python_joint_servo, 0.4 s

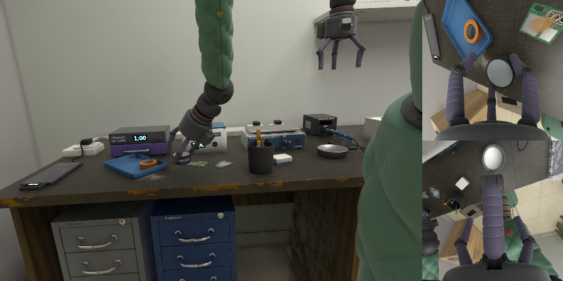R joints -7 32 6 88 -23 59 20, 576 -154 296, 0 0 -100, 0 -100 0, 102. L joints 13 24 64 57 73 -36 92, 624 355 68, 45 45 -77, 34 -88 -32, 68. Torso joints 265. Camera -85 401 272, 95 -21 -23, -22 -97 -5
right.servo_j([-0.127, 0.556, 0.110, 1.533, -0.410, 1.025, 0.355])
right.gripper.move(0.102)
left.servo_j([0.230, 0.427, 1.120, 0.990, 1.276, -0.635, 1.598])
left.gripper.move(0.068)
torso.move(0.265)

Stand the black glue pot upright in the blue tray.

right.servo_j([-0.127, 0.556, 0.110, 1.533, -0.410, 1.026, 0.355])
left.servo_j([0.339, 0.666, 0.807, 0.872, 1.462, -0.532, 1.285])
left.gripper.move(0.058)
